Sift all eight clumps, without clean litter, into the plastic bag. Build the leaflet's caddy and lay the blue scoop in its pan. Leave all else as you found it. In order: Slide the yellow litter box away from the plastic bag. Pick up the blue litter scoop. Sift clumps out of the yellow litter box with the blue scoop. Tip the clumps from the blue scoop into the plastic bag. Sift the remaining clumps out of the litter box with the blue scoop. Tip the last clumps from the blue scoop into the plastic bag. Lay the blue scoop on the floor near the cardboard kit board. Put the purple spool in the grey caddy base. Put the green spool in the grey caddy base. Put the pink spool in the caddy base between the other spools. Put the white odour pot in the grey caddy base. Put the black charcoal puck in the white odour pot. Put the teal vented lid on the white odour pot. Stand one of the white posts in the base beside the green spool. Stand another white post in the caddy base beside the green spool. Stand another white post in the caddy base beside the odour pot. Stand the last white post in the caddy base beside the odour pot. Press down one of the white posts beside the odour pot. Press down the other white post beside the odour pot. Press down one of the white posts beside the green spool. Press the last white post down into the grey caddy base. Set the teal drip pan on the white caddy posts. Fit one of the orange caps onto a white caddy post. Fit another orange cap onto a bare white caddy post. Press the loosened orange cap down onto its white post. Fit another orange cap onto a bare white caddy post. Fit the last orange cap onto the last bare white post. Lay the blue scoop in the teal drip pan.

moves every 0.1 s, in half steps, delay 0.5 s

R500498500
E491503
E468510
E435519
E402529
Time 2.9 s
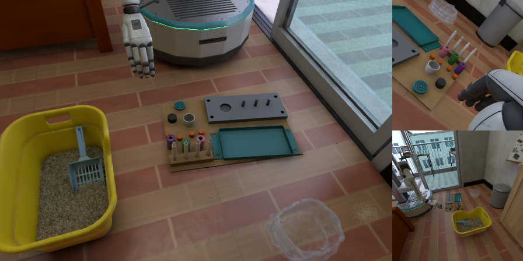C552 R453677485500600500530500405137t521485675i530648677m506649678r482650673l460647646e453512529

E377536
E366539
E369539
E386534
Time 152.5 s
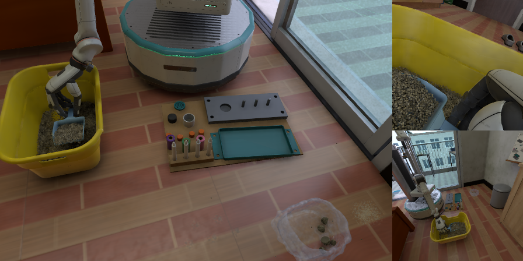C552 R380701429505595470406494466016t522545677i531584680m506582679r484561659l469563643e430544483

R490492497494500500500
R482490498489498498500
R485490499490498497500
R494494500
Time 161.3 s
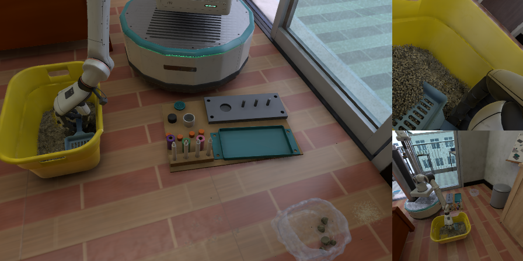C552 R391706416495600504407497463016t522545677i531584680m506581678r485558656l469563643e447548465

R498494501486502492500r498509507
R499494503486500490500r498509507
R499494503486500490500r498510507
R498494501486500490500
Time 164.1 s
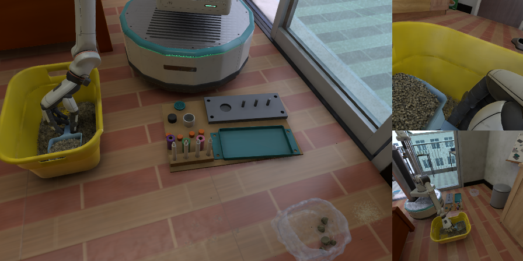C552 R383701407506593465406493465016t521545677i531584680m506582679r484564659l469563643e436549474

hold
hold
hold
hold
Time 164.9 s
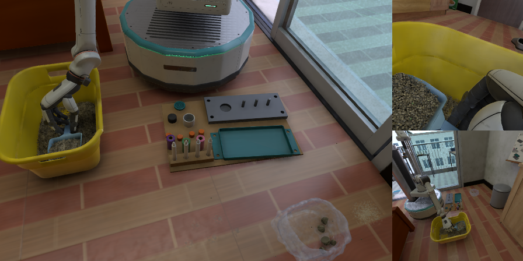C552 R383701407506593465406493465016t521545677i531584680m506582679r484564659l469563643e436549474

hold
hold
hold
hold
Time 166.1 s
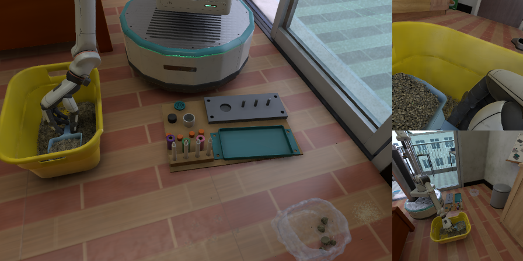C552 R383701407506593465406493465016t521545677i531584680m506582679r484564659l469563643e436549474

hold
hold
hold
hold
hold
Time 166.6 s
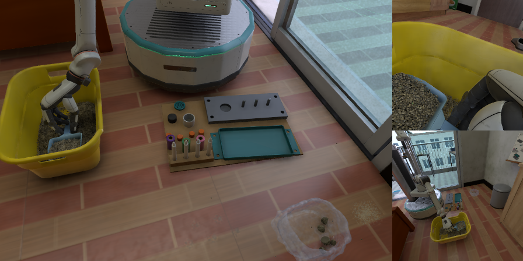C552 R383701407506593465406493465016t521545677i531584680m506582679r484564659l469563643e436549474

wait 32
R493496515
R485494533500500500500
R475492552501500502500
R466490564501500502500
R465490571503500501500
R465490566
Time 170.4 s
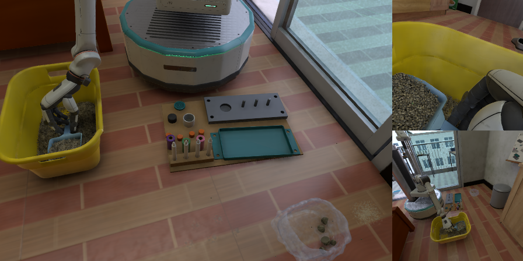C552 R383701407506593465406493465016t521545677i531584680m506582679r484564659l469563643e436549475

R475494552
R484494538502500499500
R503492525
R511490517504500500500
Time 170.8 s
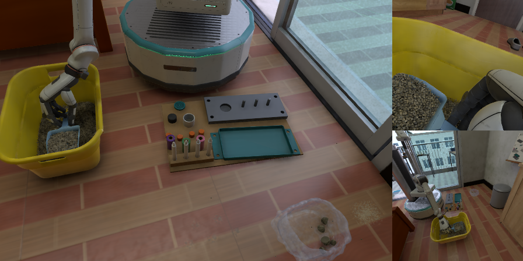C552 R377699420505594466406493465016t521545677i531584680m506582679r484564659l469563643e430546482

R479494501
R453496488
R501490502504500500500
R558486519510500503500r502493496
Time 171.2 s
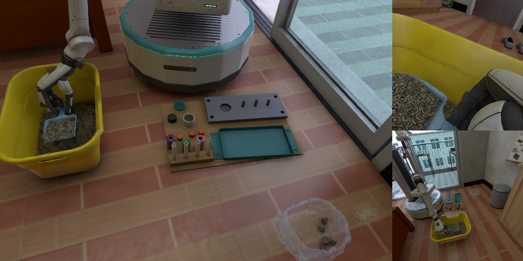C552 R372699430505594467407493465016t521545677i531583680m506582679r484564660l469563643e427545487

R506486504510500505500r502489493
R434486482510500503500r501489492
R489480493511500502500r500492495
R577474516515500505500m500490496r500501501
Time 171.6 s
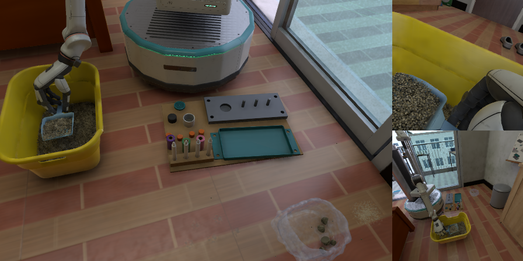C552 R368698431505595469407494465016t521545677i531583680m506582679r484564660l469563643e426545488

R527476503515500507500t500525492r500505504
R426478474515500505500
R467484487511500500500
R578490520
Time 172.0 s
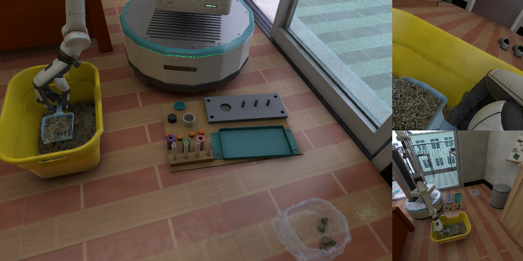C552 R367696431503597476407494465016t522545677i531584680m506581678r485554653l469563643e428542487

R545496511
R435498480
R462498489
R574496521
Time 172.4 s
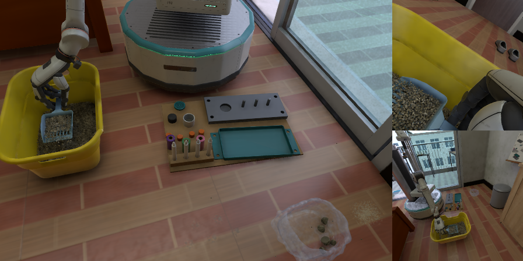C552 R365691430500599488407495464016t522545677i531584680m506581678r485557655l469564643e432536484

R545498513
R428498480
R429498482
R515496505
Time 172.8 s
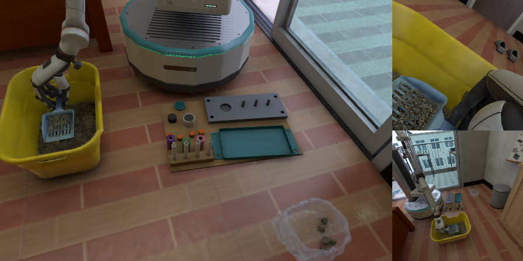C552 R368691431499599489407495464016t522545677i531584680m506582679r485557656l469563643e433536483

R547496512
R524496506
hold
hold
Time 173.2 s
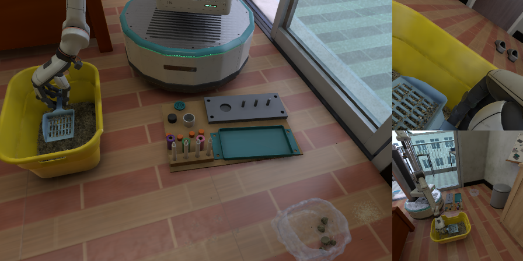C552 R368691431499599489407495464016t522545677i531584680m506582679r485558656l469563643e433536483

hold
hold
hold
hold
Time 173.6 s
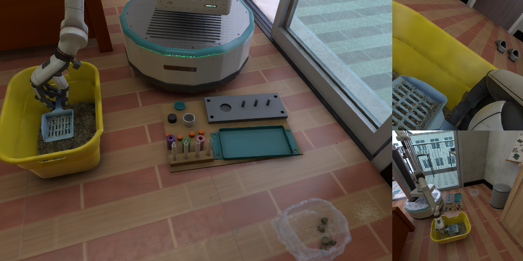C552 R371690432500599489407496464016t522545677i531584680m506582679r485558656l469563643e434535483

hold
hold
hold
hold
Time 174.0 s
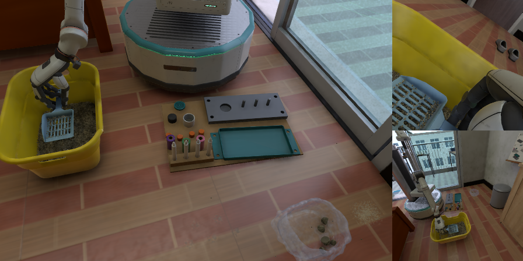C552 R371690432500599489407496464016t522545677i531584680m506582679r485558656l469563643e434535483

hold
hold
hold
hold
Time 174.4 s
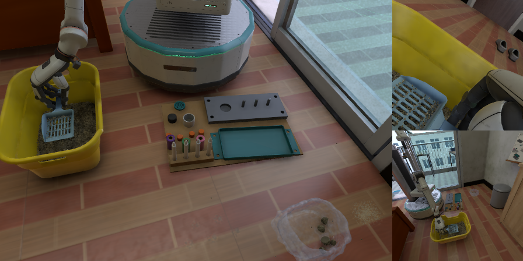C552 R371690432500599489407496464016t522545677i531584680m506582679r485558656l469563643e434535483

hold
hold
hold
hold
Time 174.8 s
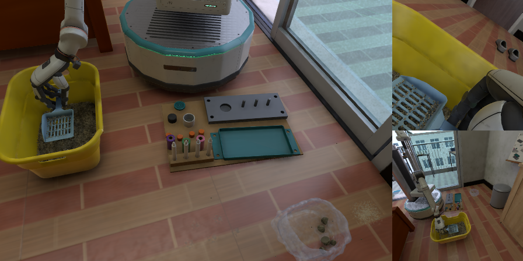C552 R371690432500599489407496464016t522545677i531584680m506582679r485558656l469563643e434535483

hold
hold
hold
hold
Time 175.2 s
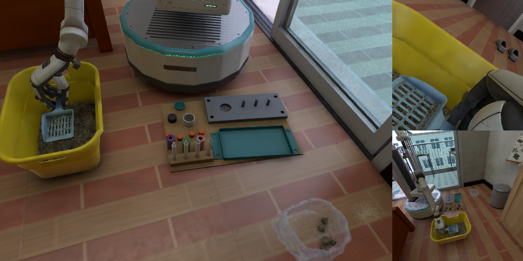C552 R371690432500599489407496464016t522545677i531584680m506582679r485558656l469563643e434535483

hold
hold
hold
hold
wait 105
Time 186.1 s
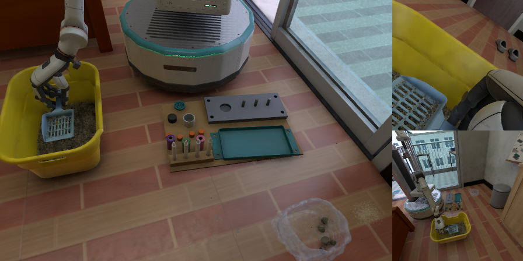C552 R371690432500599489407496464016t522545677i531584680m506582679r485558656l469563643e434535483

hold
hold
hold
hold
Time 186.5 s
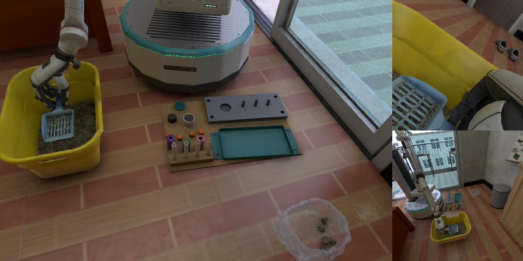C552 R371690432500599489407496464016t522545677i531584680m506582679r485558656l469563643e434535483

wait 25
R509490501507502502500
R518484502515502505500
R528476500522500509500
R534476500528496513500
R540474498532496516500
R544474496533498515500
R545474494535498515500
R544480492535498513500
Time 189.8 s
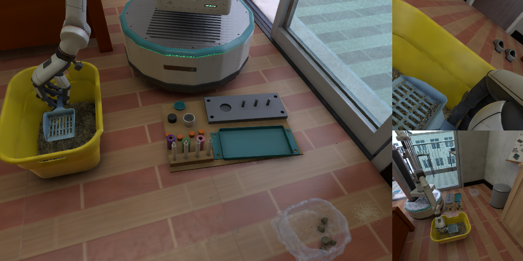C552 R374688432496600498407496465016t522545677i531584680m506582679r485558656l469563643e438532481

R540502487528500507500
R532526482520500503500
R518544485510500498500
R508550486500500496500
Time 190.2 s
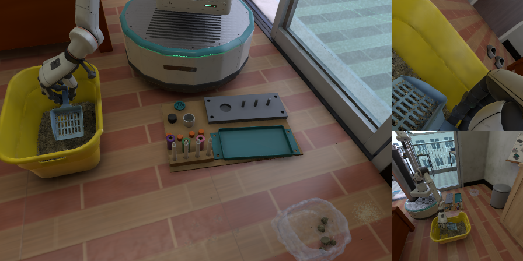C552 R381683433486597518408494462016t522545677i531584680m506582679r485558656l469563643e446529475

R503550486494500496500
R503544486491500499500
R504534483487500499500
R505522479483500496500
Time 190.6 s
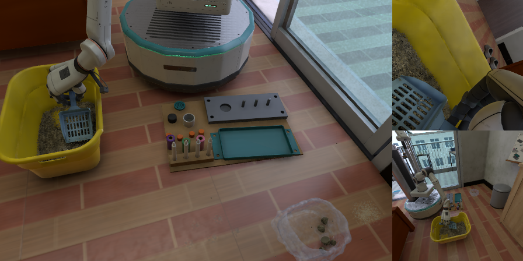C552 R388686430482592535408497461016t522545677i531584680m506582679r485558656l469563643e454535466

R504516477483500496500
R504516477483500496500
R505516479483500496500
R504514482486500497500
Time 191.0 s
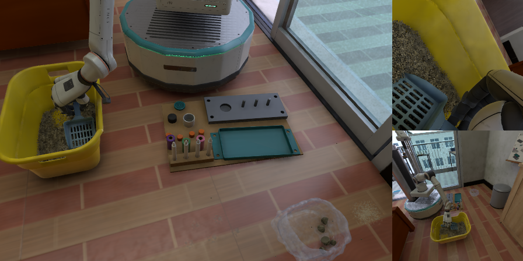C552 R389697427484594530408497462016t522545677i531584680m506582679r485558656l469563643e452543464

R504506488
hold
R500498500498500501500
R500498500
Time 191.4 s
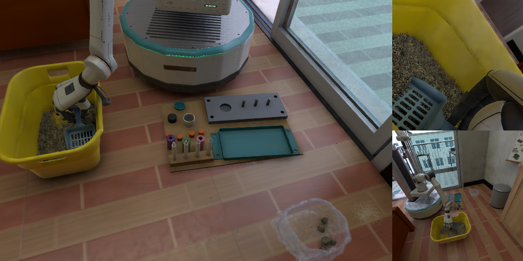C552 R390700422487597520408496462016t521545677i531583680m506582679r485558656l469563643e451544464

R500498500
hold
hold
hold
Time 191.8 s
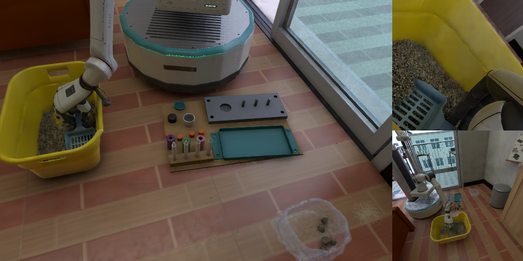C552 R391702419488598515408495462016t521545677i531584680m506582679r485558656l469563643e451546464

R500504496496500500500
R500510494490500497500
R501514491488498496500
R501516491486498497500
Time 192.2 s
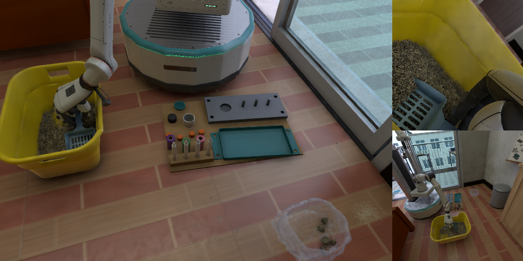C552 R391702419488598515408495462016t521545677i531584680m506582679r485558656l469563643e451546464

R501514491485500495500
R500510494487500494500
R499504498489500493500
R501500502491502493500
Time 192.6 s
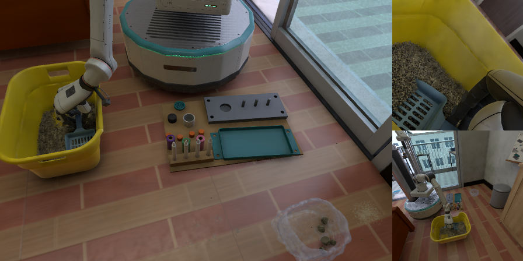C552 R391704418490599510408495462016t521545677i531584680m506582679r485558656l469563643e449547464

R499498503490502491500
R499498503490502491500r500503502
R499498503488502492500r500505504
R499496503488502492500r499507505
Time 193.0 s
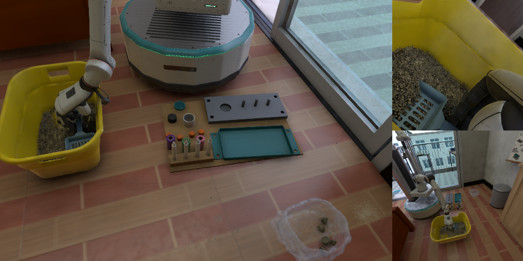C552 R391707416494600501408495462016t521545677i531584680m506582679r485558656l469563643e447549465

R498496501488500492500r499509507
R498496501488500490500r498510508
R496498501488500490500
R496498501486498490500
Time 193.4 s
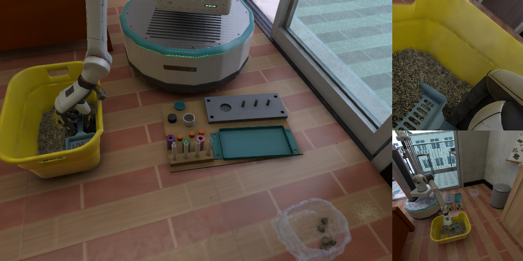C552 R391707417500600496407498464016t521545677i531584680m506582679r485557655l469563643e445548467

R496498501486498490500
R496500501485498489500
R497500499486498490500
R500498500486498490500
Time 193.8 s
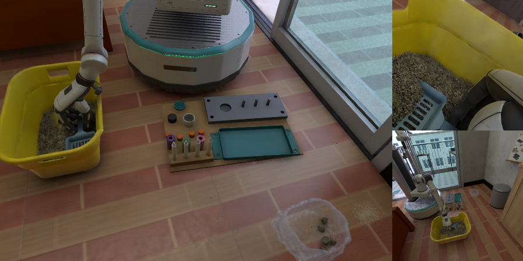C552 R391707417506599488407502464016t521545677i531584680m506582679r485561658l469563643e442547470

R504492499486502490500
R506486498485504493500
R498482488485504499500
R486482480487504505500
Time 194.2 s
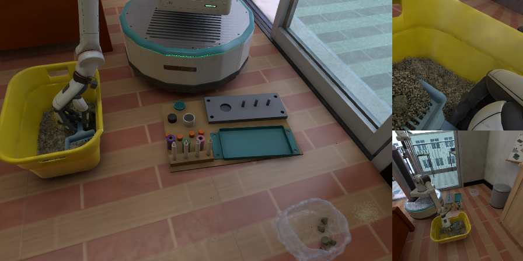C552 R391707416514597479407505462016t521546677i531584680m506582679r484563660l469563643e437548473

R478486474488504509500
R473488474489504511500
R471488474491502510500
R474490478493502509500
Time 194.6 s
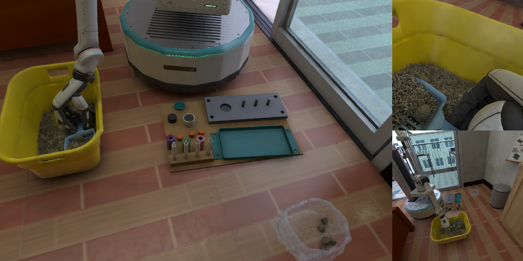C552 R392706415518594470407506463016t521546677i531584680m506582679r484563660l469563643e435548476

R487492488
R497496497
hold
hold
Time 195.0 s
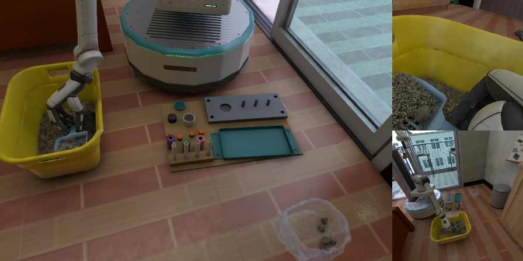C552 R386703409511592462406496465016t521546677i531583680m506583679r484564660l469563643e435551475

R500496500498500501500
hold
hold
hold
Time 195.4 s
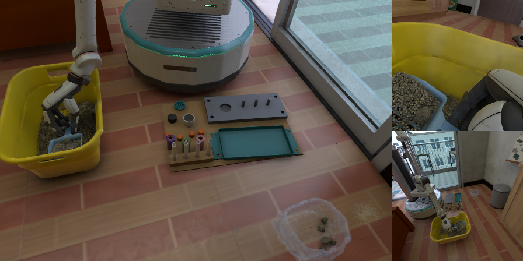C552 R384702407508591460406494466016t521546677i531583680m506583679r484564660l469563643e435552475

hold
hold
hold
hold
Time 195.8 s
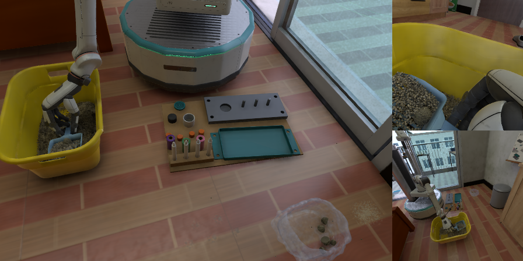C552 R383702407508591460406493466016t521546677i531583680m506583679r484564660l469563643e435552475

hold
hold
hold
hold
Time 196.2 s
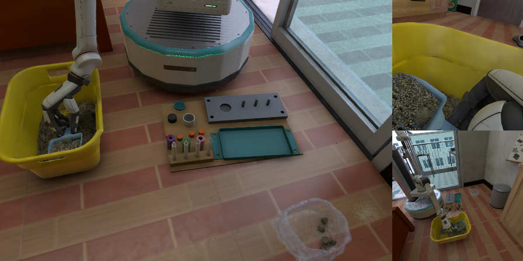C552 R383702407508591460406493466016t521546677i531583680m506583679r484564660l469563643e435552475

hold
hold
hold
hold
